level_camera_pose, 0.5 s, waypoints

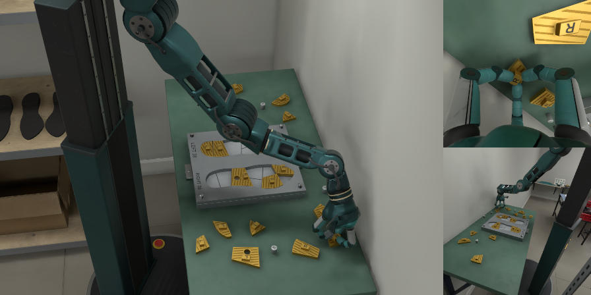R 314 1329 1000, 0 100 1, -50 -1 86, 16, tips 0 -15 136, 15 9 136, -14 8 136. Base. Camera 1339, 0 70 71, 100 0 0
R578832500500600501450499586016t500500500i500500500m500500500 B500500500

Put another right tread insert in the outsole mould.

R576832499501600500450501586001t500507495i489494493m512493492
